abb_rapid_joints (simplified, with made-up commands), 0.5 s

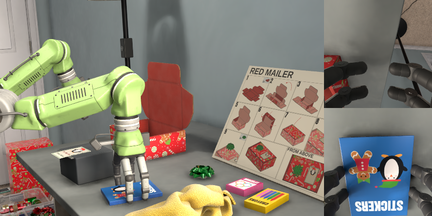R joints 31 -14 70 49 49 -133 -61, 443 -414 774, 0 0 -100, 19 98 0, 90, tips 19 -53 148, 18 53 147, -18 53 147, -18 -53 147. L joints -12 -14 58 80 41 -129 -31, 541 123 853, 36 2 -93, -5 100 0, 27, tips 18 21 130, 18 -22 130, -18 -21 131, -18 21 131. Torso joints 623. Base. Camera 7 -1347 1169, 49 85 -19, 86 -50 -5
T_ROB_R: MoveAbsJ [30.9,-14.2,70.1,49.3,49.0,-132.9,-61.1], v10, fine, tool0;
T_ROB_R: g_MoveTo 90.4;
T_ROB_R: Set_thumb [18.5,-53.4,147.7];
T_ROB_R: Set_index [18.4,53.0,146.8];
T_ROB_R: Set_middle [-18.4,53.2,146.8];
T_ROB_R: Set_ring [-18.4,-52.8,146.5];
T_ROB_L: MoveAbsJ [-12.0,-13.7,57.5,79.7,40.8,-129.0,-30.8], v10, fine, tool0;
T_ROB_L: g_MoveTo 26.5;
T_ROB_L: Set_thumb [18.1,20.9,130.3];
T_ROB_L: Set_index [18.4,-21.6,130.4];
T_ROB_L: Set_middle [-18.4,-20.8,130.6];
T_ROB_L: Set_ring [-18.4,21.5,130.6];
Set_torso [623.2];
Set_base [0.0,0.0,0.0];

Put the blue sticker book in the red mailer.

T_ROB_R: MoveAbsJ [30.8,-15.9,77.7,47.3,53.7,-139.8,-57.3], v80, fine, tool0;
T_ROB_R: g_MoveTo 74.4;
T_ROB_R: Set_thumb [18.5,-39.1,147.7];
T_ROB_R: Set_index [18.4,24.7,145.4];
T_ROB_R: Set_middle [-18.4,25.6,145.4];
T_ROB_R: Set_ring [-18.4,-23.0,144.5];
T_ROB_L: MoveAbsJ [-12.0,-13.8,57.6,79.8,40.9,-129.0,-30.8], v10, fine, tool0;
T_ROB_L: g_MoveTo 27.0;
T_ROB_L: Set_index [18.4,-22.2,130.4];
T_ROB_L: Set_middle [-18.4,-20.9,130.0];
T_ROB_L: Set_ring [-18.4,21.2,130.0];
Set_base [-0.1,0.1,0.0];
